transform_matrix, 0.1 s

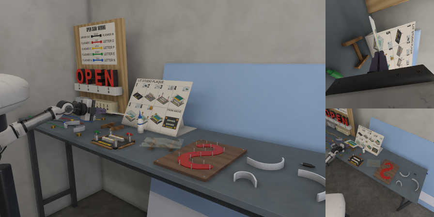R 991 -169 111, 73 -64 -24, 18 -16 97, 2. Base. Camera -365 -531 406, 98 3 -21, 2 -100 -2
matrix: 0.663 0.181 0.727 0.991 0.749 -0.163 -0.642 -0.169 0.002 0.970 -0.244 0.111; gripper: 0.002
base: 0.000 0.000 0.000

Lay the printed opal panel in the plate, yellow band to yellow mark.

matrix: 0.655 0.155 0.739 0.960 0.755 -0.138 -0.641 -0.174 0.003 0.978 -0.207 0.108; gripper: 0.000
